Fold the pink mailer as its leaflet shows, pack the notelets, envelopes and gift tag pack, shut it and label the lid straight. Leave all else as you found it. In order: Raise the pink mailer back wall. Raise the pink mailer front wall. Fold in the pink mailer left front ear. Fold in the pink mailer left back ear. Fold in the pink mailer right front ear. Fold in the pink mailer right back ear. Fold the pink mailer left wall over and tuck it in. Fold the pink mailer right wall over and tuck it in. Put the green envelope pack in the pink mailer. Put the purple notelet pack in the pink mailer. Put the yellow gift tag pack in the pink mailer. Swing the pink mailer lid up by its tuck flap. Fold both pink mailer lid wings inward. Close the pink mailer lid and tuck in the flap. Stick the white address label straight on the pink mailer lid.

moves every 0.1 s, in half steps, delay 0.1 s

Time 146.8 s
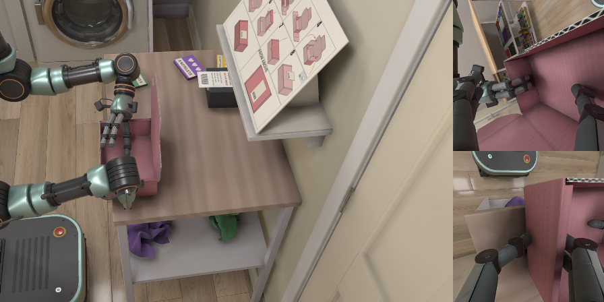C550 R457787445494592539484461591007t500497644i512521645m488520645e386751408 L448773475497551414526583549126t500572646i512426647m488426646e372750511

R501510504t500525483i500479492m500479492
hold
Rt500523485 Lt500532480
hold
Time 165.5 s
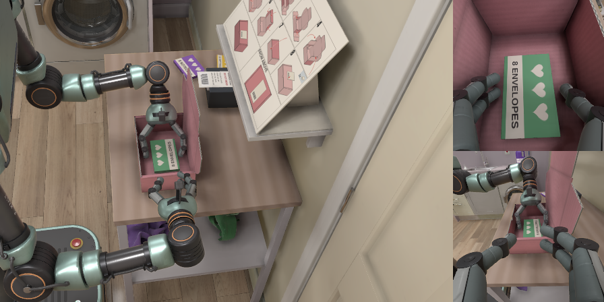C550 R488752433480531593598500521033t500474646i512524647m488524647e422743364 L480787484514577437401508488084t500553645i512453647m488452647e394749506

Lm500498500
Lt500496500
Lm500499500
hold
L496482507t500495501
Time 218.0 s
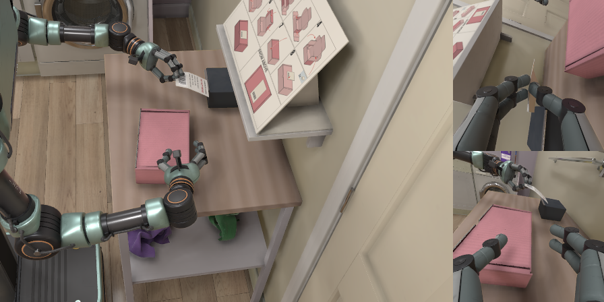C550 R494757462498528596596475509060t500461646i512538647m488538647e417749390 L484754531581507441478596483000t500508645i512495646m488493647e359739551

L469500392492502493500m500503499
L465502390494502494500
L465502392495502496500
L462504394495502496500
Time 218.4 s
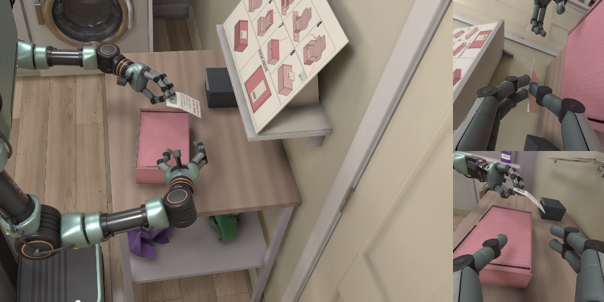C550 R494757462498528596596475509060t500461646i512538647m488538647e417749390 L479754508580500441483596477000t500508645i512495647m488493647e353746532

L461516399
L462528408499500502500t500495498i500505498m500504498
L474530443500500515500m500505498
R499500502 L488524479498502525500
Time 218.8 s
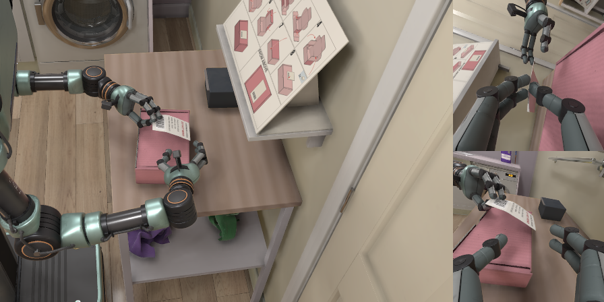C550 R494757462498528596596475509060t500461646i512538647m488538647e417749390 L471757487581498441484595475000t500508645i512495647m488493647e346748507

R507506511 L496526501498502533500t500496498i500504498m500504498
R515512519 L499530504499502531500t500497499i500503499m500502499
R518516523 L499520502500500521500t500499500i500501500m500501500
R519518521500502500500 L498506499t500501500i500499500m500499500
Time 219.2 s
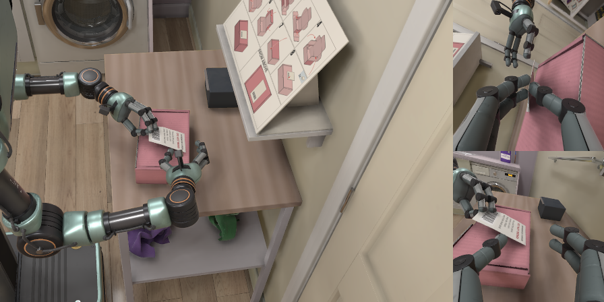C550 R495759464498528596596475509060t500461646i512538647m488538647e419749392 L470764485579513440465590474000t500508645i512495647m488493647e346747504

R519516519 L499492502t500502500i500498500m500498500
R517516518 L501484503t500504500i500496500m500496500
R510508514 L503486503t500505500i500495500m500495500
Lt500509500i500491500m500492500
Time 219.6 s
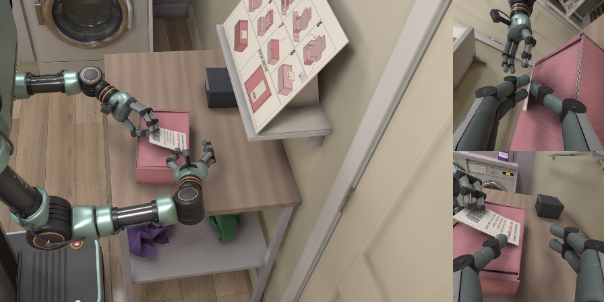C550 R500763468498527596596475509060t500461646i512538647m488538647e423748396 L470763485579517440462589474001t500510645i512493647m488492647e346747504

R498498499 Lt500508500m500494500
Lt500507500
Lt500504500
hold
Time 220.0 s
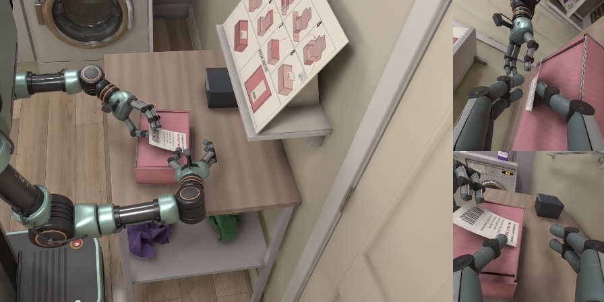C550 R500763469499528596596475509060t500461646i512538647m488538647e423748397 L471763485579516440462589474017t500519645i512485647m488485647e347748504

L497500501
L497502501
L497500501t500499500
Lt500498500
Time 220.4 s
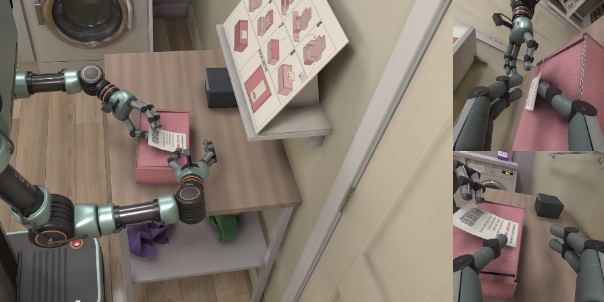C550 R500763469499528596596475509060t500461646i512538647m488538647e423748397 L470763486579516440462589474020t500521645i512484647m488484647e346748505

hold
Lt500498500
Lt500498500
R498498506
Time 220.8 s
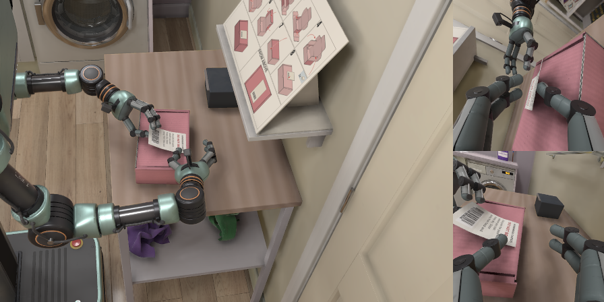C550 R500763469499528596596475509060t500461646i512538647m488538647e423748397 L470763486579516440462589474018t500519645i512484647m488484647e346748505

R495502528 L494500500502502501500
R492506552 L491500501504504499500t500499500
R488508563
R489508562
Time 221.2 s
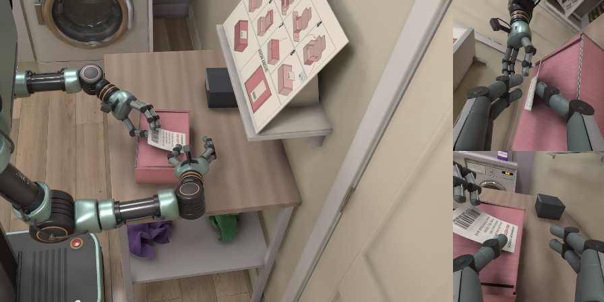C550 R500764474499527596597475509060t500461646i512538647m488538647e423747401 L470763486578517440461589476016t500518645i512484647m488484647e346747506

R490516539
R493522515
R495526503
R496520501
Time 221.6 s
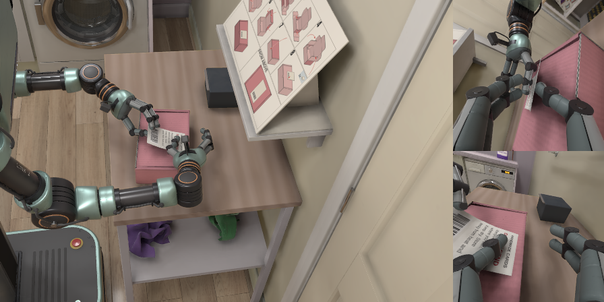C550 R498768483499528596596475509060t500461646i512538647m488538647e422747408 L469763486578517439461589476016t500517645i512484647m488484647e346747506

R497512501 L496498499t500501500
hold
L496498499
Rt500499500 L496498499
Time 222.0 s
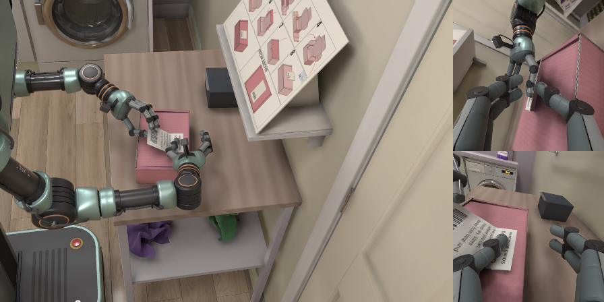C550 R498770483498527596597475509059t500462645i512538647m488538647e422746408 L469763486578517439462589476017t500519646i512484647m488484647e346747506

L494498498
L494498500t500499500
L494498500
Lt500498499
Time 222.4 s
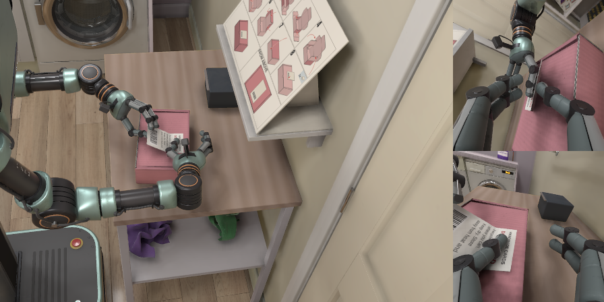C550 R498770484498527596597476509060t500461645i512538647m488538647e422746408 L469763486578517439462589476018t500519646i512484647m488484647e345747506

L494496498t500497499
L494496498
L494498500
L494498500t500497499
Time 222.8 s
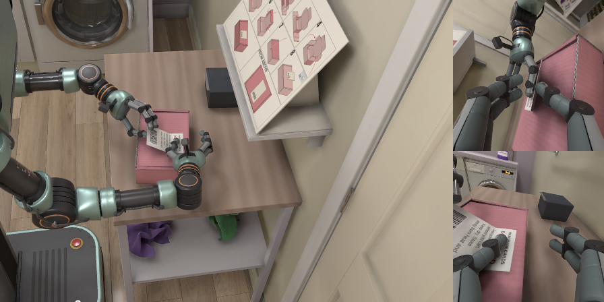C550 R498770484498527596597476509060t500461645i512538647m488538647e422746408 L468763486578518440462589476018t500519646i512484647m488484647e345747506

L492498499
hold
L494496500t500497498
Rt500500501 L494496500
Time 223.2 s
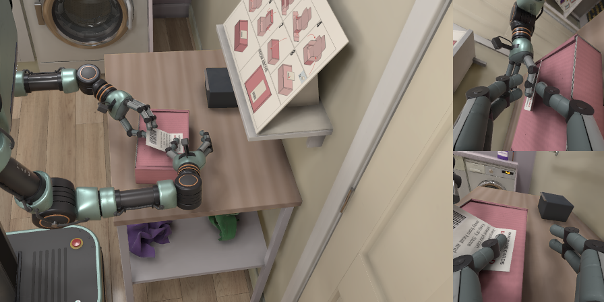C550 R498770484498527596597476509061t500460645i512538647m488538647e422746408 L468764486578517440462589476017t500519646i512484647m488484647e344747506

L492496499t500496498
Lt500498500
Lt500500501
L500500500t500501501
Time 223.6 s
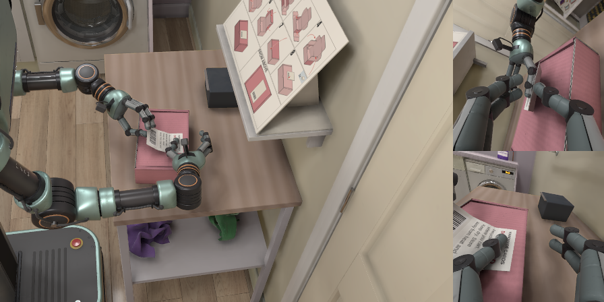C550 R497770483498527596597476509060t500461646i512538647m488538647e422746408 L467763485578517439462589476014t500515644i512484647m488484647e343746506

hold
hold
L496498499
Rt500500499 L492498499
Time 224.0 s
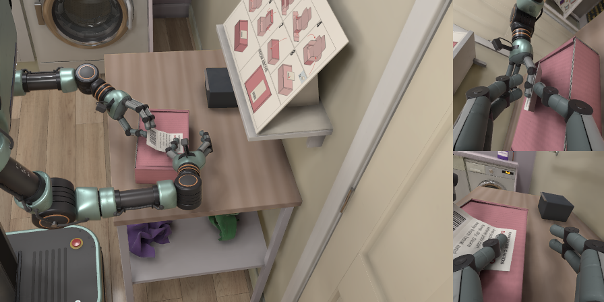C550 R498770483498527596597476509060t500461646i512538647m488538647e422746408 L467763485578517439462589476015t500516645i512484647m488484647e343747506

L485500500
L479500500
L471498499
R499504497499500497500t500504500i500496500m500496500 L463496503t500505501i500496500m500497500
